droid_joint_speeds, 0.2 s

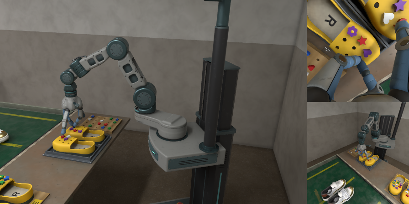R joints 49 -32 21 106 0 53 11, 529 -236 72, 0 0 -100, 88 -47 0, 0, tips 0 -5 157, 104 0 152, 0 9 157, -104 0 153. Torso joints 536. Base. Camera 451 1114 722, -24 -90 -37, -97 25 2

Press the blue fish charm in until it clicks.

[0.13, 0.09, -0.17, -0.05, -0.01, 0.22, -0.16, 1.00, 0.000, -0.038, 0.009, 0.029, 0.000, -0.016, 0.000, 0.032, 0.011, -0.030, 0.000, -0.020, 0.002, 0.000, 0.000, 0.00]
